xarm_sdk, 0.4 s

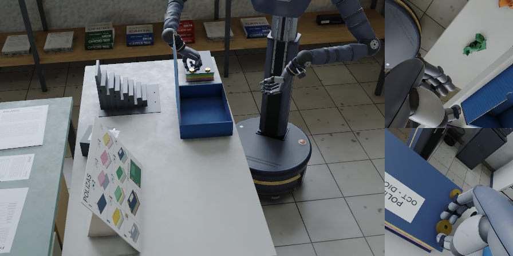R 311 -351 868, 0 0 -100, -50 86 0, 21, tips 15 27 124, 24 64 125, 6 63 126, -10 40 66, -21 39 60. L 389 41 906, 33 -92 -21, 7 -20 98, 24, tips 15 -28 124, 21 -66 125, 4 -66 125, -12 -67 122, -28 -69 109. Base. Camera 2096 474 2046, -71 -33 -62, -41 91 -2
right.set_servo_cartesian([310.7, -351.0, 868.3, -179.7, 0.0, -149.8])
right.set_gripper_position(187)
right.move_thumb(14.9, 27.2, 124.4)
right.move_index(23.7, 63.5, 125.2)
right.move_middle(6.2, 63.3, 125.6)
right.move_ring(-9.8, 40.3, 66.2)
right.move_little(-21.2, 38.8, 59.6)
left.set_servo_cartesian([389.0, 41.5, 905.6, 102.1, -0.1, 19.6])
left.set_gripper_position(210)
left.move_thumb(15.3, -27.6, 123.9)
left.move_index(20.8, -66.4, 125.1)
left.move_middle(3.9, -66.4, 125.3)
left.move_ring(-12.3, -66.6, 121.8)
left.move_little(-27.9, -69.2, 108.7)
base.move(0.0, 0.0, 0.0)

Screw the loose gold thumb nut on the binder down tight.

right.set_servo_cartesian([310.4, -350.9, 868.2, -179.6, -0.2, -164.0])
right.set_gripper_position(54)
right.move_thumb(15.2, 32.0, 123.8)
right.move_index(23.4, 60.6, 124.9)
right.move_middle(6.2, 60.5, 124.9)
right.move_ring(-9.9, 39.7, 65.8)
right.move_little(-21.0, 38.8, 59.3)
left.set_servo_cartesian([389.0, 41.4, 905.7, 102.1, -0.1, 19.6])
left.set_gripper_position(212)
left.move_thumb(15.4, -27.4, 124.0)
left.move_index(20.7, -66.5, 125.1)
left.move_ring(-12.2, -66.6, 121.8)
left.move_little(-28.0, -69.2, 108.7)
base.move(0.1, -0.1, 0.0)
